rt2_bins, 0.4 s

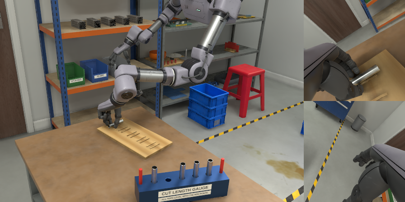R 323 -453 63, 0 0 -100, 100 0 0, 96, tips 15 -12 123, 26 105 124, 5 106 125, -16 106 122, -40 102 103. L 542 220 27, 0 0 -100, -44 90 0, 25, tips 15 -27 124, 22 -67 125, 5 -67 125, -11 -40 66, -27 -38 59. Base. Camera 789 1317 631, -33 -85 -41, -94 35 2

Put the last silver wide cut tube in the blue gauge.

0 128 128 128 128 128 128 0 128 128 128 128 128 128 128 128 128 128 128 128 128 128 128 128 128 128 128 128 128 253 128 124 128 127 134 128 128 133 128 128 128 128 128 128 128 128 128 128
